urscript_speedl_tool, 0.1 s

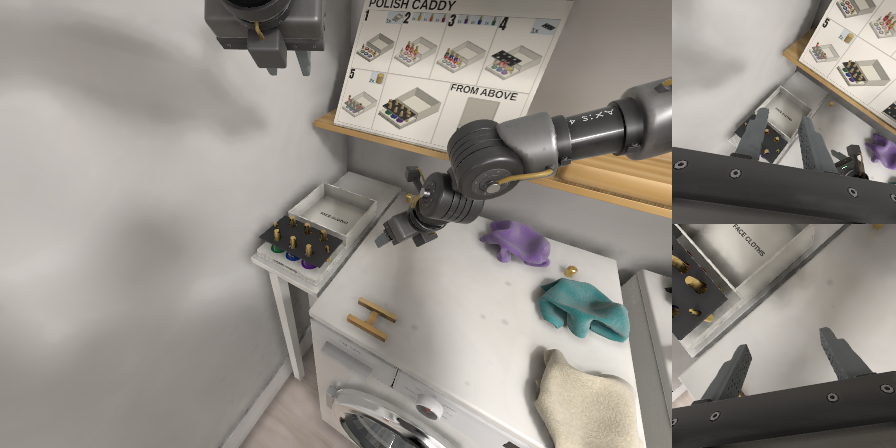R 135 433 456, -20 84 50, 89 -6 46, 78. L -64 89 428, 4 63 78, 100 1 -5, 35. Base. Head -3 41. Camera 557, 0 66 75, 100 0 0

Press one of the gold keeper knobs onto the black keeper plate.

speedl(in_tool([-0.101, 0.150, -0.052, -0.30, 0.09, 0.40]), a=5) # right
rq_move(88) # right
speedl(in_tool([0.000, 0.000, 0.000, 0.00, 0.00, 0.00]), a=5) # left
rq_move(174) # left
set_base([0.000, 0.000, 0.00])
set_head([0.00, 0.00])
